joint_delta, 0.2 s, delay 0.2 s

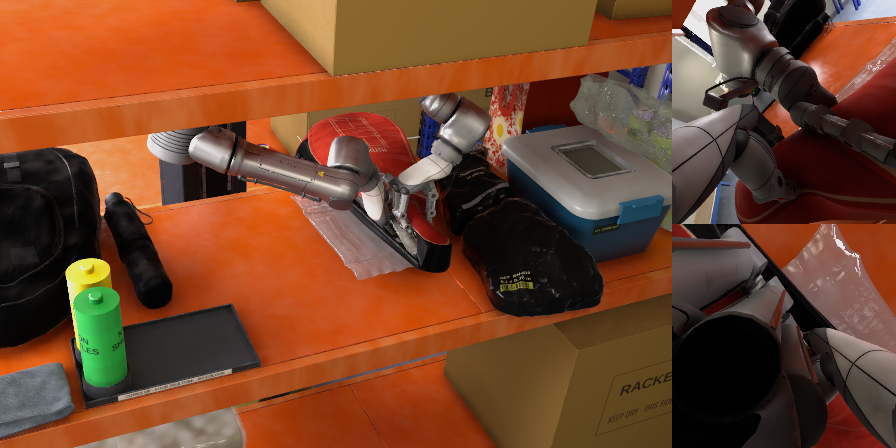R joints 78 54 -86 85 -56 43 -50, 674 -28 104, 18 96 -22, -6 -22 -97, 76, tips 9 -10 133, 26 83 112, 6 82 115, -14 77 111. L joints 84 12 -47 50 98 -79 -67, 736 -116 126, 15 -9 -98, 39 92 -3, 29, tips 12 -11 134, 26 -60 137, 7 -53 136, -11 -62 132. Torso joints 687. Base. Camera 1613 -1273 1064, -57 61 -55, 70 71 5

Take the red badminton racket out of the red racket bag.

R500519503516498502501490t499496499i499492497m500499498r500498499 L497501504497503500490482t503470496i497515495m499507496r500505498 B500500500
